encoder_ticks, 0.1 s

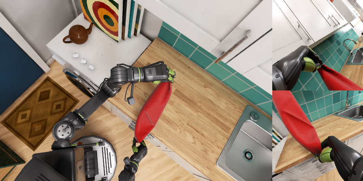R joints 55 20 -70 122 -153 63 -76, 389 145 1037, -10 78 -62, 99 13 0, 0, tips 15 40 125, 24 48 125, 8 49 126, -10 43 56, -22 41 51. L joints 74 41 -2 107 40 -91 12, 530 359 1400, 75 -1 -67, -67 1 -75, 0, tips 14 -38 125, 24 -50 125, 6 -50 126, -10 -43 56, -22 -42 51. Torso joints 456. Camera 279 129 2083, 14 28 -95, 98 -14 10
2675,2270,1252,3437,310,2760,1188,0,15,40,125,24,48,125,8,49,126,-10,43,56,-22,41,51,2889,2510,2030,3268,2502,1017,2186,0,14,-38,125,24,-50,125,6,-50,126,-10,-43,56,-22,-42,51,456

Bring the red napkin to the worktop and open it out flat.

2723,2282,1252,3474,370,2826,1171,0,17,59,117,21,40,121,5,38,120,-10,43,56,-21,41,51,2828,2551,2067,3282,2500,1018,2181,0,17,-60,117,20,-39,121,5,-40,121,-10,-43,56,-21,-41,51,456
